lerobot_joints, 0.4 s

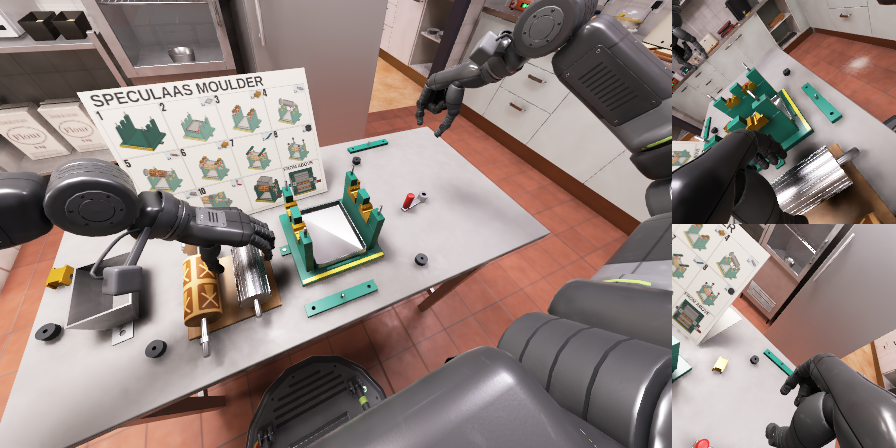R joints 135 81 -104 101 93 -74 11, 484 -433 1012, 0 0 -100, 99 16 0, 23, tips 15 20 125, 15 73 126, 6 44 74, -10 40 66, -21 40 59. L joints 119 37 -112 118 114 -39 -23, 382 24 876, 0 0 -100, 2 100 0, 72, tips 15 -3 125, 21 -90 126, 4 -91 125, -12 -91 121, -27 -89 109. Torso joints 192. Base. Camera 139 -35 1267, 53 -29 -80, -40 -91 6
{"right_j1.pos": 134.9, "right_j2.pos": 81.4, "right_j3.pos": -104.3, "right_j4.pos": 100.9, "right_j5.pos": 92.5, "right_j6.pos": -73.8, "right_j7.pos": 11.2, "right_grip.pos": 24, "right_thumb_x.pos": 14.6, "right_thumb_y.pos": 20.2, "right_thumb_z.pos": 124.6, "right_index_x.pos": 15.1, "right_index_y.pos": 73.4, "right_index_z.pos": 125.9, "right_middle_x.pos": 6.4, "right_middle_y.pos": 43.9, "right_middle_z.pos": 73.8, "right_ring_x.pos": -9.9, "right_ring_y.pos": 40.3, "right_ring_z.pos": 66.2, "right_little_x.pos": -21.2, "right_little_y.pos": 39.6, "right_little_z.pos": 59.1, "left_j1.pos": 118.6, "left_j2.pos": 37.5, "left_j3.pos": -112.0, "left_j4.pos": 118.2, "left_j5.pos": 113.8, "left_j6.pos": -39.3, "left_j7.pos": -22.7, "left_grip.pos": 75, "left_thumb_x.pos": 14.9, "left_thumb_y.pos": -3.5, "left_thumb_z.pos": 124.6, "left_index_x.pos": 20.8, "left_index_y.pos": -90.4, "left_index_z.pos": 125.6, "left_middle_x.pos": 3.9, "left_middle_y.pos": -90.5, "left_middle_z.pos": 125.4, "left_ring_x.pos": -12.3, "left_ring_y.pos": -90.8, "left_ring_z.pos": 121.4, "left_little_x.pos": -27.3, "left_little_y.pos": -89.5, "left_little_z.pos": 109.1, "t1.pos": 192.2, "forward.pos": 0.0, "left.pos": 0.0, "turn_left.pos": 0.0}

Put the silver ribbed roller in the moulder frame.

{"right_j1.pos": 134.6, "right_j2.pos": 81.4, "right_j3.pos": -104.5, "right_j4.pos": 100.9, "right_j5.pos": 92.4, "right_j6.pos": -73.5, "right_j7.pos": 11.2, "right_grip.pos": 25, "right_thumb_x.pos": 14.7, "right_thumb_y.pos": 20.2, "right_thumb_z.pos": 124.6, "right_index_x.pos": 15.0, "right_index_y.pos": 73.2, "right_index_z.pos": 125.9, "right_middle_x.pos": 6.5, "right_middle_y.pos": 44.1, "right_middle_z.pos": 74.2, "right_ring_x.pos": -9.9, "right_ring_y.pos": 40.0, "right_ring_z.pos": 65.6, "right_little_x.pos": -21.9, "right_little_y.pos": 39.7, "right_little_z.pos": 58.6, "left_j1.pos": 115.1, "left_j2.pos": 36.3, "left_j3.pos": -116.0, "left_j4.pos": 117.6, "left_j5.pos": 110.1, "left_j6.pos": -34.1, "left_j7.pos": -24.0, "left_grip.pos": 70, "left_thumb_x.pos": 14.9, "left_thumb_y.pos": -4.8, "left_thumb_z.pos": 124.6, "left_index_x.pos": 20.8, "left_index_y.pos": -89.4, "left_index_z.pos": 125.6, "left_middle_x.pos": 3.9, "left_middle_y.pos": -89.1, "left_middle_z.pos": 125.4, "left_ring_x.pos": -12.3, "left_ring_y.pos": -90.1, "left_ring_z.pos": 121.4, "left_little_x.pos": -28.0, "left_little_y.pos": -91.3, "left_little_z.pos": 108.4, "t1.pos": 194.2, "forward.pos": 0.1, "left.pos": 0.1, "turn_left.pos": 0.0}
